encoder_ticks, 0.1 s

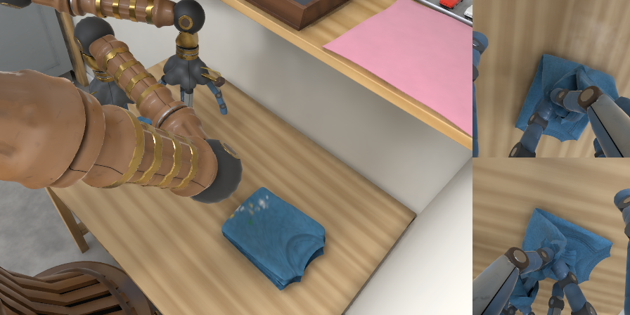R joints 13 41 -95 104 36 -101 30, 434 130 969, 9 -6 -99, 52 86 -1, 1, tips 0 -9 179, 115 0 177, 0 12 178, -116 0 177. L joints 41 47 -91 89 58 -89 108, 609 100 942, -15 -11 -98, -51 -84 17, 1, tips 0 12 179, 116 0 177, -1 -8 180, -116 0 177. Torso joints 590. Base. Camera 118 -548 1756, 47 41 -78, 73 -68 8
2196,2520,971,3231,2463,901,2389,1,0,-9,179,115,0,177,0,12,178,-116,0,177,2512,2584,1008,3062,2702,1036,3275,1,0,12,179,116,0,177,-1,-8,180,-116,0,177,590,0,0,2048

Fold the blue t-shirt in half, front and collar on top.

2158,2523,993,3208,2465,907,2402,0,0,1,174,115,0,177,0,-1,171,-116,0,177,2526,2590,1005,3051,2720,1043,3253,0,0,3,174,116,0,176,0,8,170,-116,0,177,589,0,0,2048
